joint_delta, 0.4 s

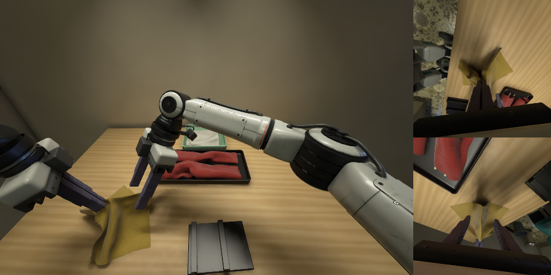R joints 87 -5 -80 62 109 -79 -56, 426 184 89, -27 45 -85, -86 -51 1, 69. L joints 89 78 -75 126 -78 84 168, 379 258 111, 15 -28 -95, 88 48 0, 2. Torso joints 315. Base. Head 0 34. Camera 158 0 452, 82 0 -57, 0 -100 0

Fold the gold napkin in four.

R496504501505499504498500 L506478499494493525517499 B500500500 E500501
